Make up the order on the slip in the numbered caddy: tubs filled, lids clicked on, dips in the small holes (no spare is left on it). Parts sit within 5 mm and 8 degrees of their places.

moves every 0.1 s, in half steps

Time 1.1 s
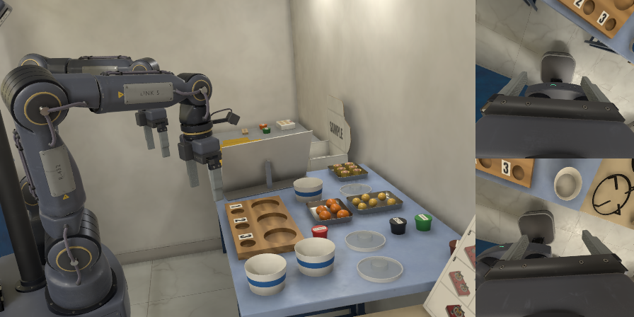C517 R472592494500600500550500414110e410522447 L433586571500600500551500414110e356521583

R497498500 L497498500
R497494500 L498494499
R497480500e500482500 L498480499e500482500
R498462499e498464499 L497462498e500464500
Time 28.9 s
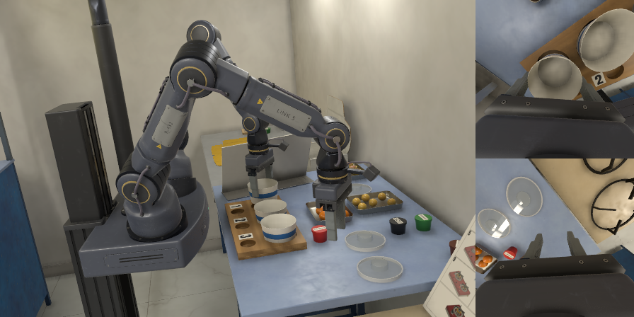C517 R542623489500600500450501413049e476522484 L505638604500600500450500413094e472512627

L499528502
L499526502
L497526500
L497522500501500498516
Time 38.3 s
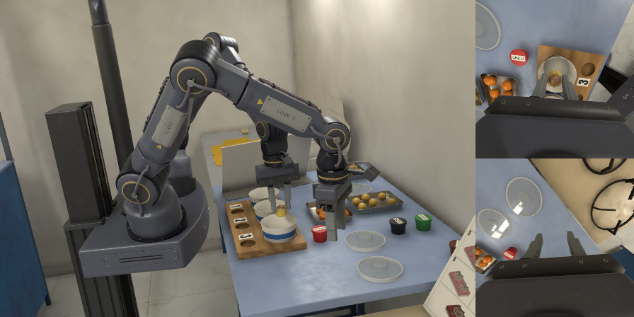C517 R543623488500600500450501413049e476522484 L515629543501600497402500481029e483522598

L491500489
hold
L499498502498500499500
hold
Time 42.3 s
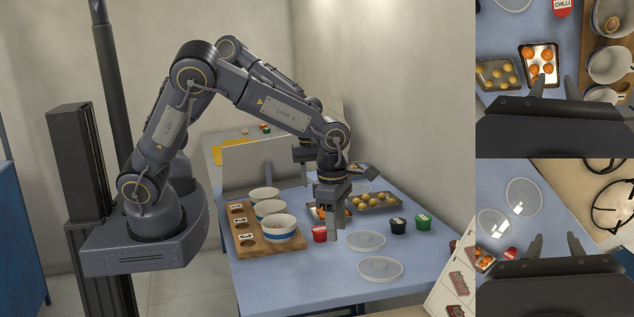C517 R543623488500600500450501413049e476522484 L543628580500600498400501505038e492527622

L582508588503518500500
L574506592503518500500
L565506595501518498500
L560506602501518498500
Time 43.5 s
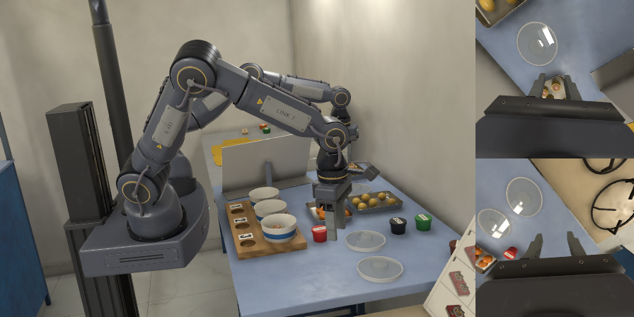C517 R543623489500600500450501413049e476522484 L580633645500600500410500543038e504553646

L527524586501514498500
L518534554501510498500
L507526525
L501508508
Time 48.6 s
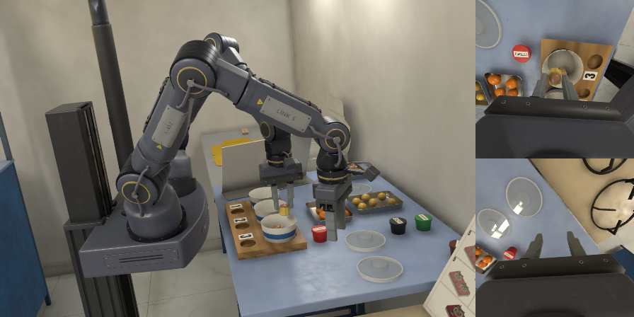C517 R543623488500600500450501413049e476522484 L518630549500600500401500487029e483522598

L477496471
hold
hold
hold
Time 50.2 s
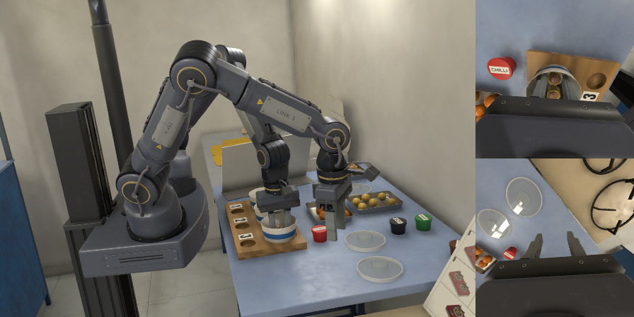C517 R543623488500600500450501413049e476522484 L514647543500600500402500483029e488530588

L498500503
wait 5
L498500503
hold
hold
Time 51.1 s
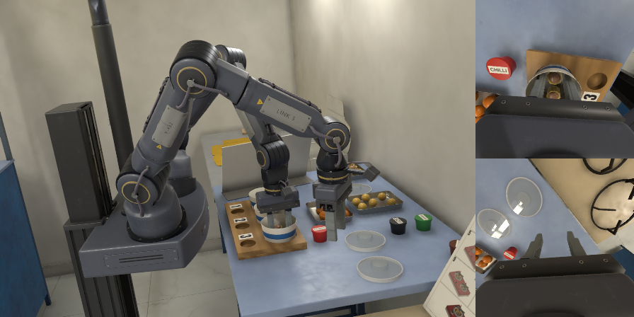C517 R543623488500600500450501413049e476522484 L514648543501600499402501483035e488530588

hold
L503464507502496501500
L507430515502490501500
L519416538502478501500
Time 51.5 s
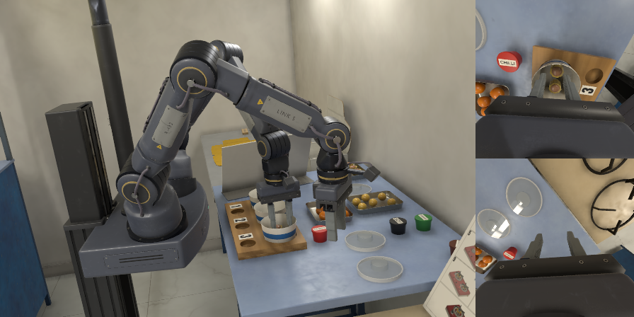C517 R543623488500600501450501413049e476522484 L515639545500600500402500478035e486527591

L528428564502468501503
L536444580500462500500
L538456581501460498500
L538464581501458498500
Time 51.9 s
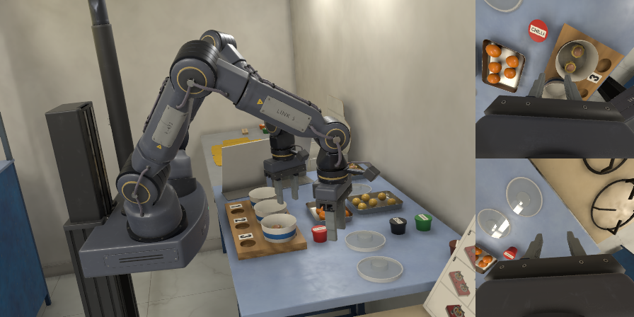C517 R543623488500600500450501413049e476522484 L522628560500600501412501453038e482519603

L537466578501460498500
L538466581501458498500
L538468581501460498500
L538468581500460500500
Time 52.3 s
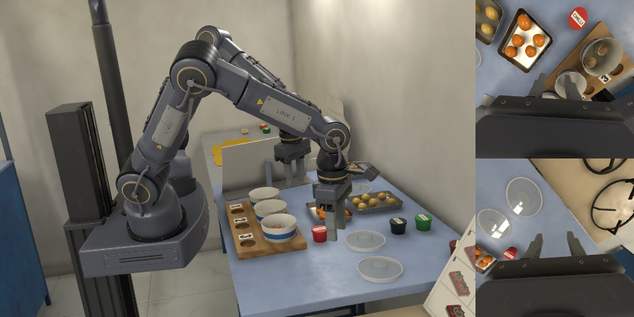C517 R543623488500600500450501413049e476522484 L530622574501600501427502432038e479516612

L538468581500460500500
L538468581501460498500
L537468578501460498500
L536468580501458498500
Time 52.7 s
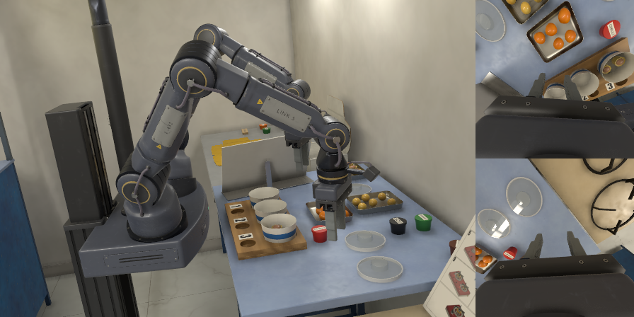C517 R543623488500600500450501413049e476522484 L538615593501600502452502412038e478515618

L537468578501460498500
L538468581501460498500
L538468581501460498500
L538466581501458498500
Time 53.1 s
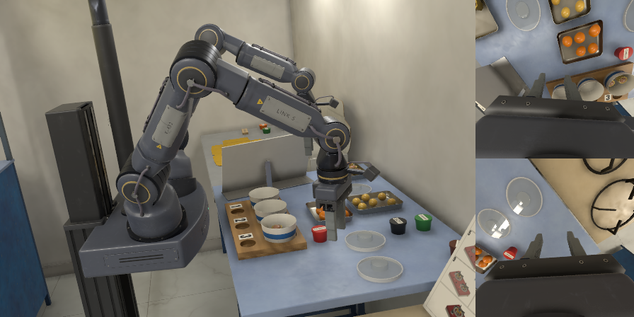C517 R543623488500600500450501413049e476522484 L547609609501600503479503402038e477515623

L538466581501458498500
L537468578500460497500
L537468578501460496500
L538468581502458497500
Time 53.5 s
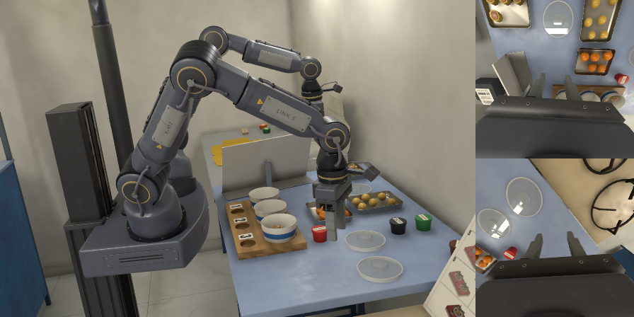C517 R543623489500600500450501413049e476522484 L555602625502600503508503400038e479516627

L537468578501460498500
L538468581500460497500
L536470580500460497500
L538472581500458497500
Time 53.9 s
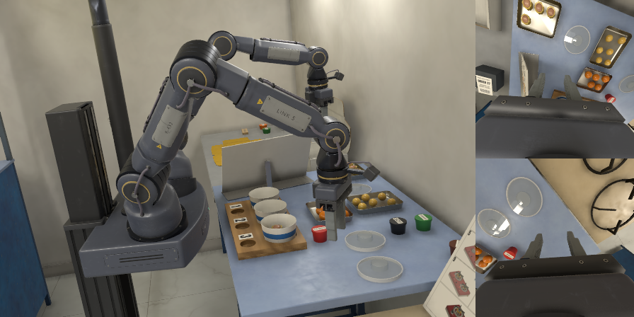C517 R543623489501600500450501413049e476522484 L562596641502600504537503407038e484520630

L537478578500460497500
L536488580501460498500
L536500577502460497500
L537520578501458496500
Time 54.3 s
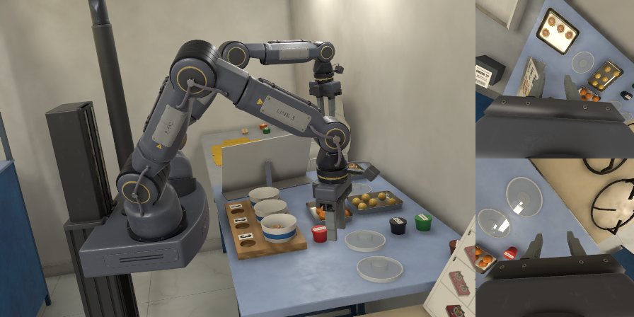C517 R543623489500600500450501413049e476522484 L571595657502600505562502421038e492529634

L537538578501460496500
L534564576500462497500
L533582568500466497500
L526596556500472497500
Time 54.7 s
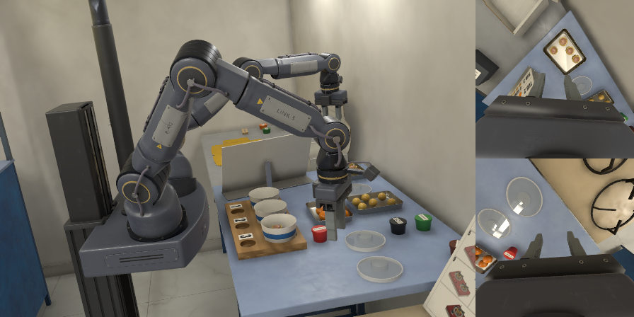C517 R543623489501600500450501413049e476522484 L578609672503600505580501440038e502544641

L522604548500476497500
L514608535500482497500
L510608524501488498500
L503598512501494498500
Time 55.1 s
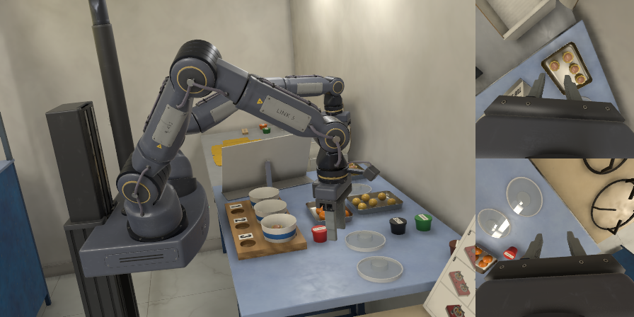C517 R543623489500600500450501413049e476522484 L581631679502600505586501450038e507560646

L499576504
L498542499
L498514499
hold
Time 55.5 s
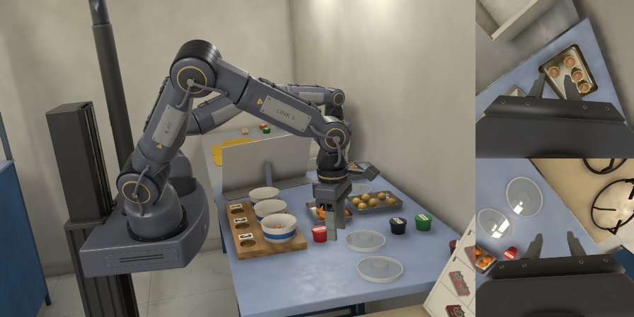C517 R543623489500600500450501413049e476522484 L581639679503600506587500450038e508564646

L496498499
hold
hold
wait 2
L497498498
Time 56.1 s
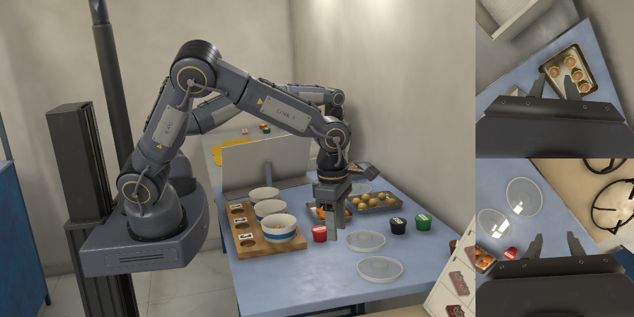C517 R543623489500600500450501413049e476522484 L581639679503600506587500450038e508564646

hold
hold
hold
L497522498501504498500
L498544496501508498500
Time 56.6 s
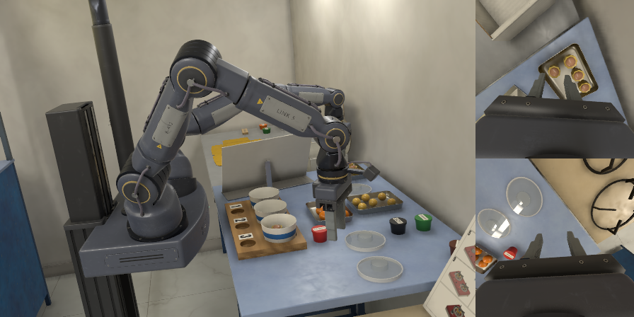C517 R543623489500600500450501413049e476522484 L581640679504600506586500449038e508564646

L498554496500508500500
L498546499
L497528500
hold
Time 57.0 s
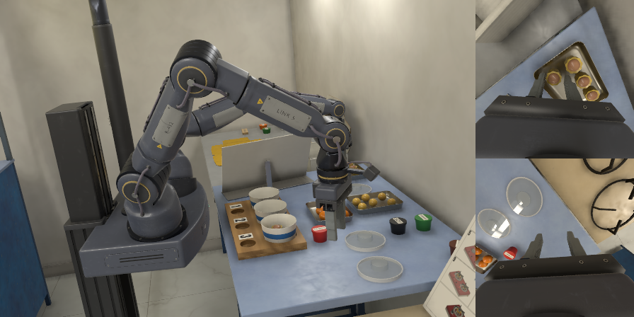C517 R543623489500600500450501413049e476522484 L581649679504600506584500446038e510569646

hold
L497498498500500500489
hold
hold
hold
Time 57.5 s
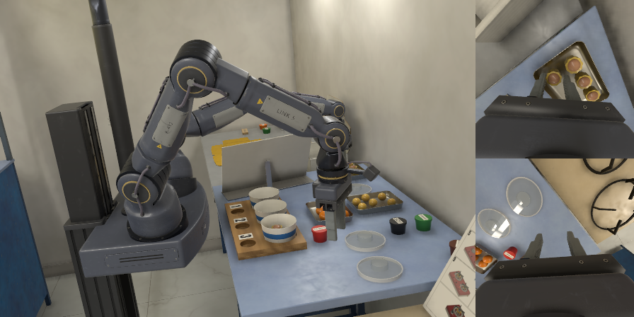C517 R543623489500600500450501413049e476522484 L581650679504600506584500446030e510568646

hold
hold
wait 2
L497464500501502498500
L499428502
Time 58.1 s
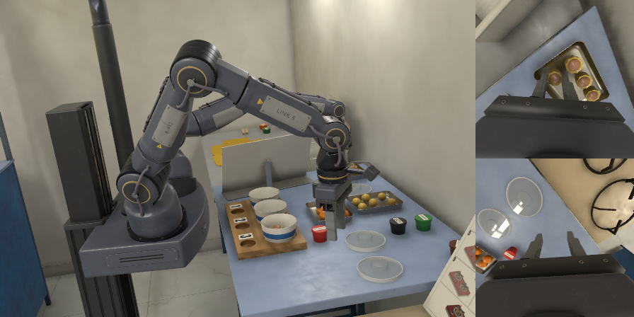C517 R543623489500600500450500413049e476522484 L581648679504600506584500446029e509567646

L498396499
L493392495500502500500
L491384489500504500500
L487388483500506500500
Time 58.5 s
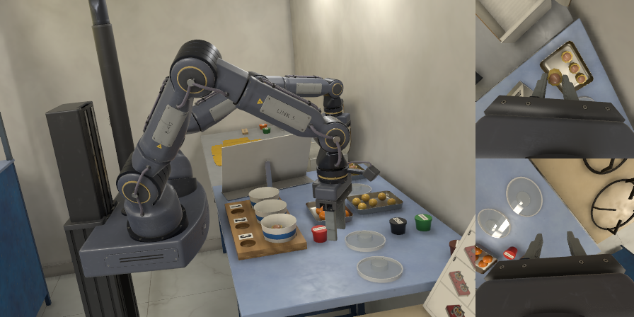C517 R543623489500600500450501413049e476522484 L581627678505600506583500444029e506556645

L484390474500510500500
L480392466499512502500
L473404449499512502500
L464418433500510500500e464422454
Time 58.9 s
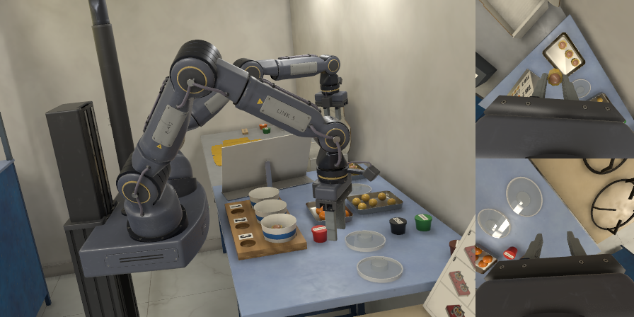C517 R543623489500600500450500413049e476522484 L578605671505600505579500438029e501543641

L454448416500506500500e455418446
L450476405500504500500e453426449
L449500400500506500500
L447512398500510500500
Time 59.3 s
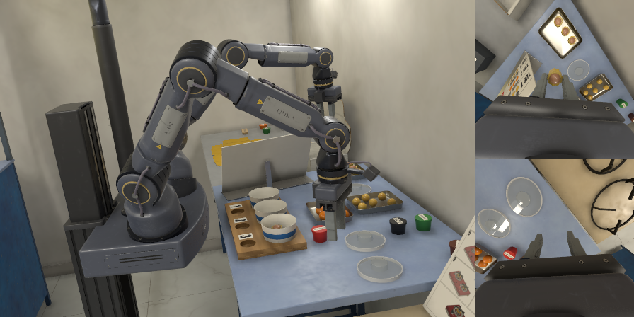C517 R543623489500600500450501413049e476522484 L568599652505600505576499435029e490526630

L448520401499514502500
L448524401499516502500
L449526402499518502500
L449526402500518500500
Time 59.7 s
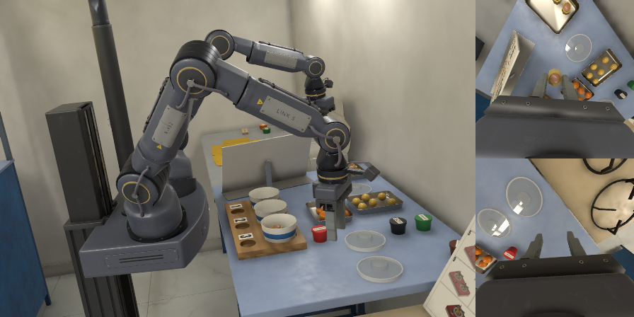C517 R543623489500600500450501413049e476522484 L558604632505600505568500427029e482518624

L449528402500520500500
L449528402500520500500
L449528402499520502500
L448528401499520502500
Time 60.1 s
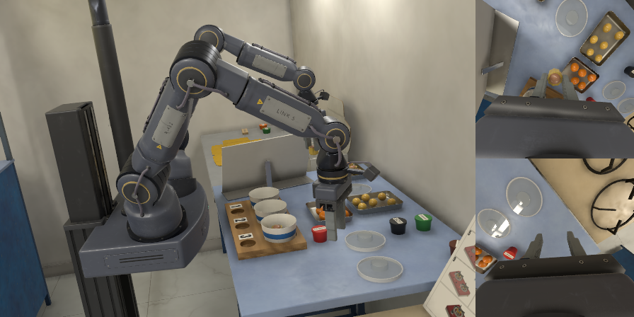C517 R543623489500600500450501413049e476522484 L548610612506600504557500418029e476514618

L448528404500520500500
L448528404500518500500
L448530401500520500500
L449528402500520500500
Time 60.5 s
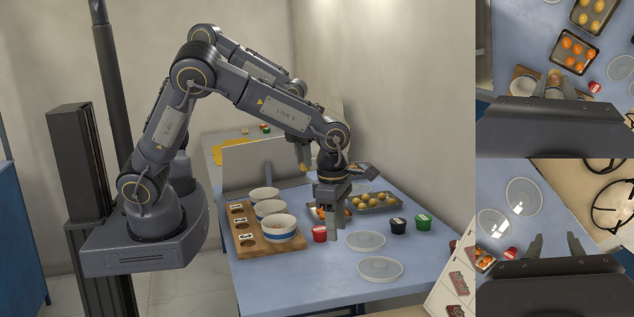C517 R543623488500600500450501413049e476522484 L540615594506600504547500412029e473513610

L451528403498520499500
L451528403498518499500
L448528404500518500500
L448528404500520500500
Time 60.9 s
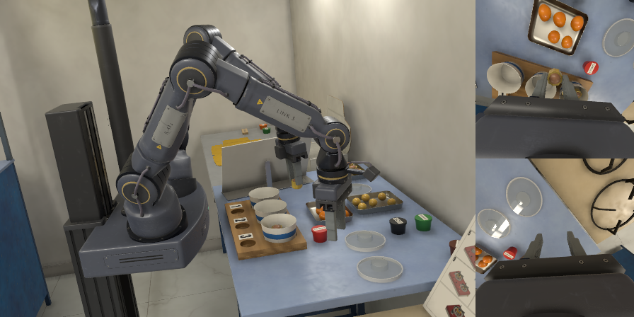C517 R543623488500600500450501413049e476522484 L529622572507600503533500406029e472514600

L448530401499520502500
L451528406499520502500
L460522422498516499500
L467516442498512499500
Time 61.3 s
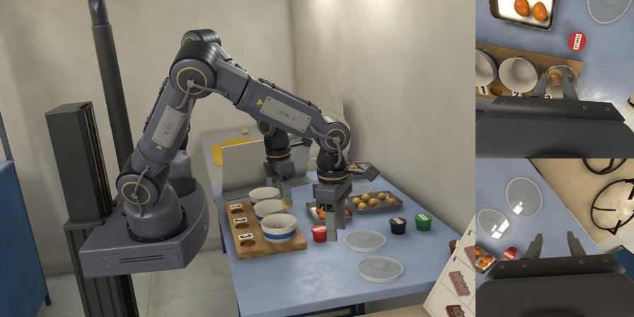C517 R543623488500600500450501413049e476522484 L519628553507600502520500402029e471517589

L480508469
hold
hold
hold
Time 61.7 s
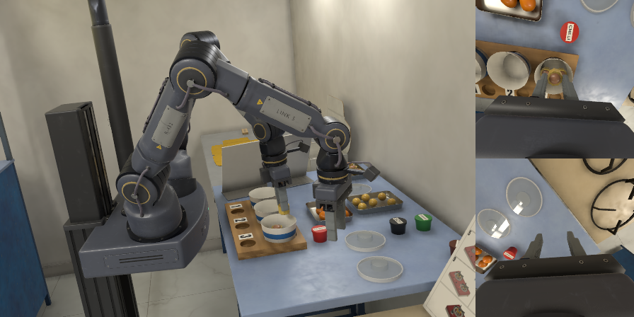C517 R543623488500600500450501413049e476522484 L517629548507600501518500402029e470518587

hold
hold
L499500504
hold
hold
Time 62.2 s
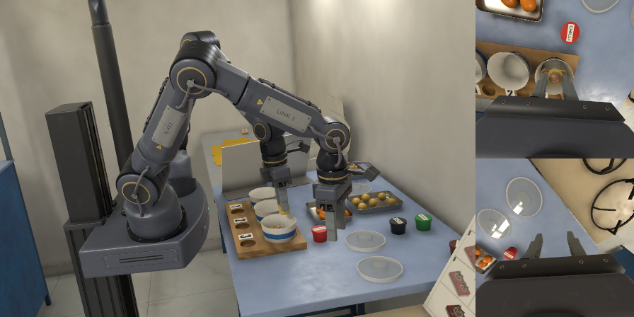C517 R543623488500600500450501413049e476522484 L517629549507600501518500402029e471518587

hold
L502526501500502500500
L503552502
L503564502
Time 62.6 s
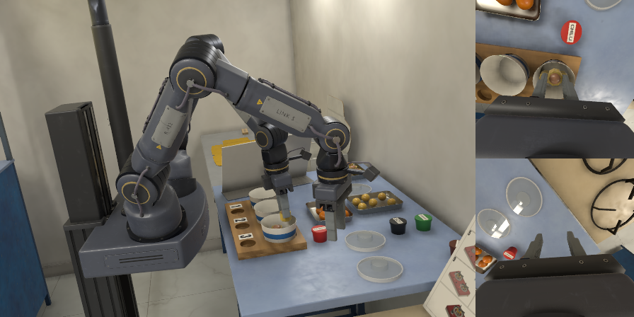C517 R543623488500600500450501413049e476522484 L518636549507600501517500401029e473520585

L500552503
L499544502
L497534500500500500506
L497520500
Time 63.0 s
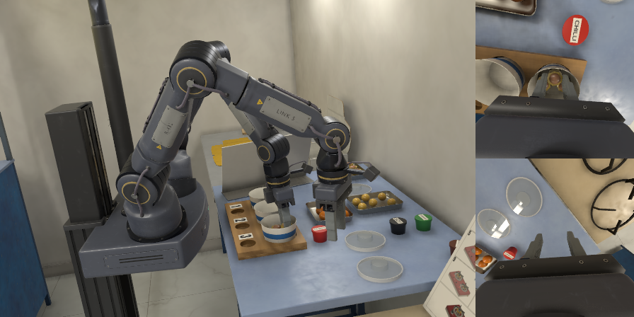C517 R543623488500600500450501413049e476522484 L518645549507600502517500401029e477525581

L499506502
hold
hold
hold
L498464503
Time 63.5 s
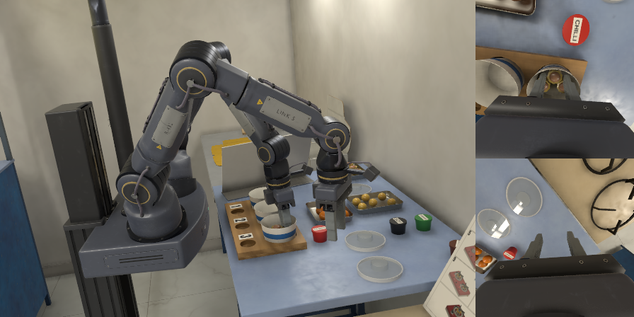C517 R543623488500600500450501413049e476522484 L518645549507600501517500401035e477526581

L501432508501498498500
L518420530500492497500
L535434557501488498503
L554462583503484500500
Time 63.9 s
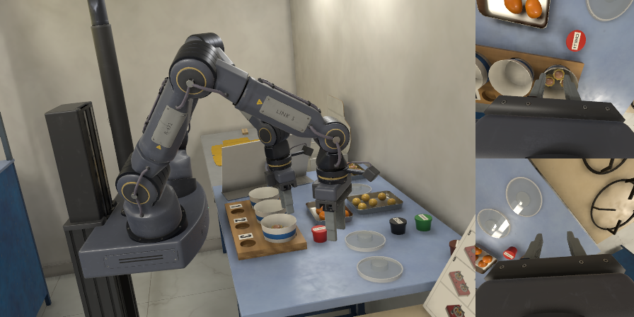C517 R542623488500600501450501413049e476522484 L522632554508600502521500402035e473519588

L564488593504482498500
L566504597504480498500
L565508598502480497500
L565508598502480497500
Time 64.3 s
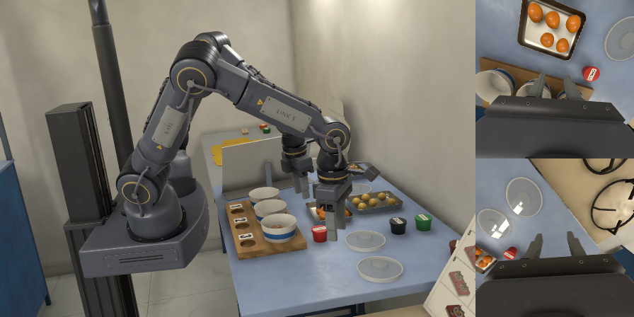C517 R543623488500600501450501413049e476522484 L535631573508600505535502406038e479519596

L565506598503482495500
L567506599503480495500
L565508598503480495500
L565508595502480497500
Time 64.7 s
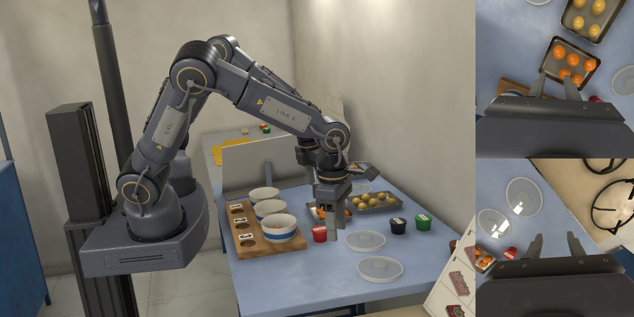C517 R543623488500600500450501413049e476522484 L549633593510599509547503412038e486523603

L565506598502482497500
L565506595503482495500
L565508598503480495500
L565506595503480495500
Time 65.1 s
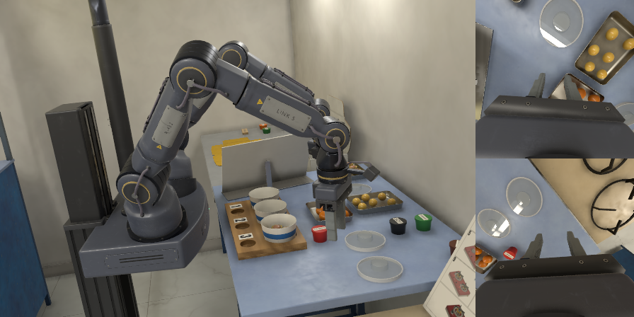C517 R543623488501600500450501413049e476522484 L563635613511599512559504419038e494529610

L565506598502480494500
L565506595502482494500
L567508599502480494500
L566506597503480495500
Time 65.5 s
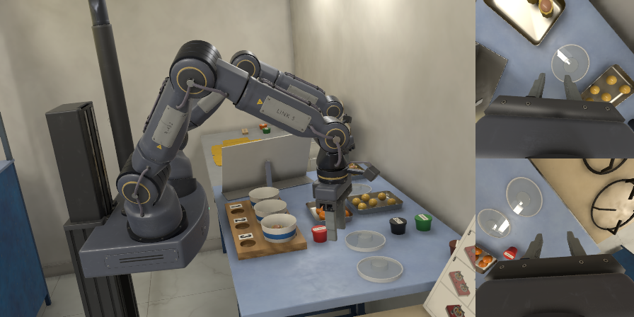C517 R543623489501600500450501413049e476522484 L576636632512598515569503428038e502538618

L567506599503480495500
L565506595502482494500
L563506594503482492500
L552506579502484494500
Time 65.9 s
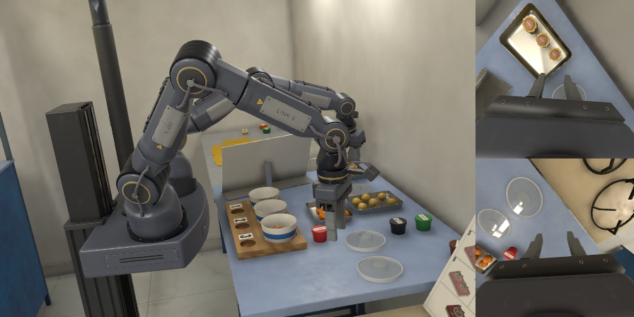C517 R543623489501600500450501413049e476522484 L590638652513597519579501438038e510554627

L538504557502488494500
L521500532
hold
hold
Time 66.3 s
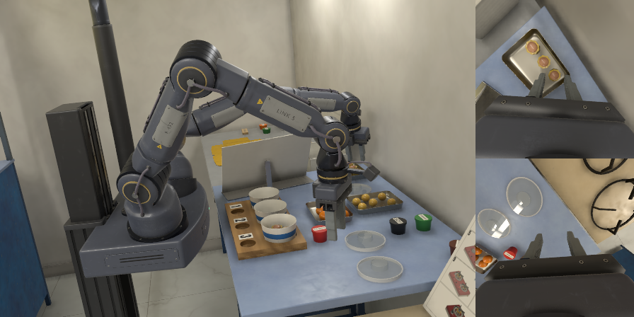C517 R543623489500600500450501413049e476522484 L595639660514597520582500443038e512564631

hold
hold
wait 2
L498498499
hold
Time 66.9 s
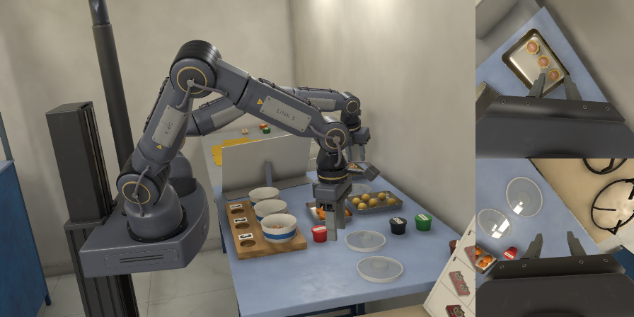C517 R543623489500600500450501413049e476522484 L595639660514597520582500443038e512564631

hold
hold
L496524499499494502500
L494548498499490502500
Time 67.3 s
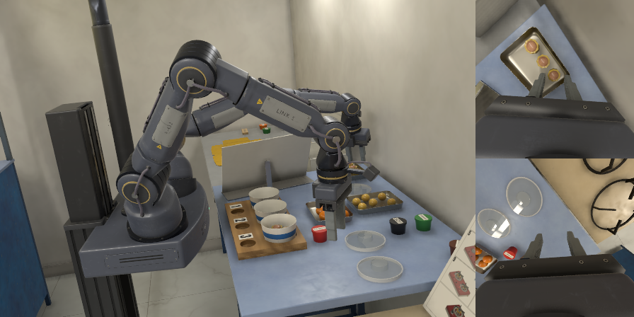C517 R542623489500600500450501413049e476522484 L595642660513597520583500445038e513565631

L494558498500492500500
L497546498
L496526499500498500500
hold
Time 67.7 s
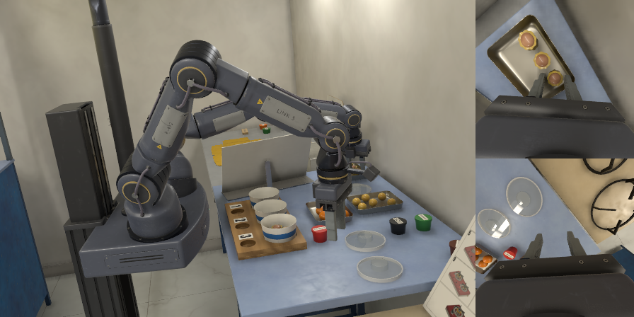C517 R543623489500600500450501413049e476522484 L595650660512597521585500447038e514571631

hold
L497498500500500500489
hold
hold
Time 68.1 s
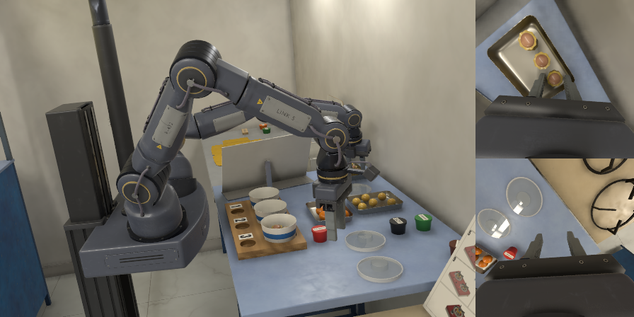C517 R543623489500600500450501413049e476522484 L595650660512597521585501447031e514572631

hold
hold
hold
L491468491498502499500
L484442478498506499500
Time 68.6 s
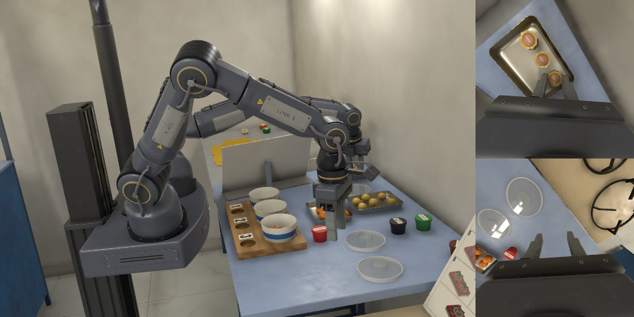C517 R543623489500600500450500413049e476522484 L595647659513597520585500447029e514570631

L464438450500512497500
L443464425500516500500
L430478408499518502500
L429486407500520503500
